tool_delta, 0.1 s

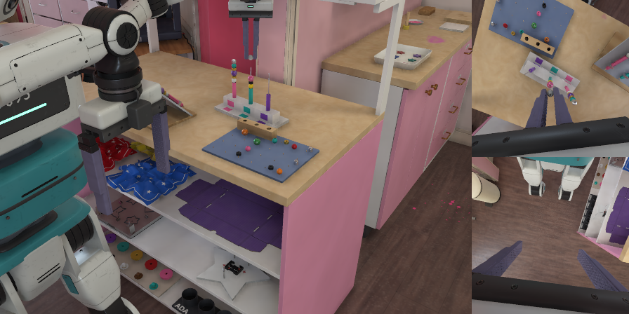R -174 430 613, 0 100 0, 55 0 84, 128. L 41 453 1345, 0 100 0, -100 0 9, 15. Base. Camera 665, -1 52 85, 100 1 0

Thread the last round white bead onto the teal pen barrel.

R500500500 L499499515500500500496
